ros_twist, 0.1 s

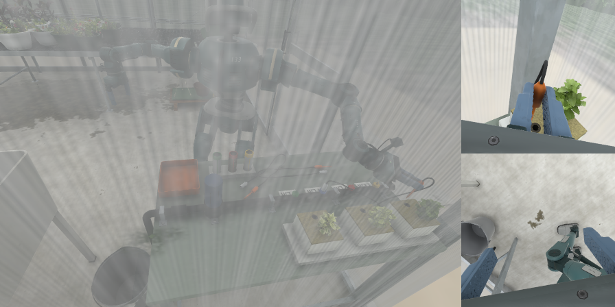R 170 -519 130, 0 0 -100, -100 0 0, 110. L 452 742 170, 24 94 -24, 97 -25 -1, 13. Base. Camera 1053 250 644, -76 -15 -63, -24 97 6

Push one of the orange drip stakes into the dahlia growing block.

right_twist: {linear: {x: 0.000, y: 0.000, z: 0.000}, angular: {x: 0.00, y: 0.00, z: 0.00}}
right_gripper: {position: 0.110}
left_twist: {linear: {x: 0.041, y: 0.021, z: -0.010}, angular: {x: 0.05, y: -0.07, z: 0.00}}
left_gripper: {position: 0.000}
cmd_vel: {linear: {x: 0.000, y: 0.000}, angular: {z: 0.00}}
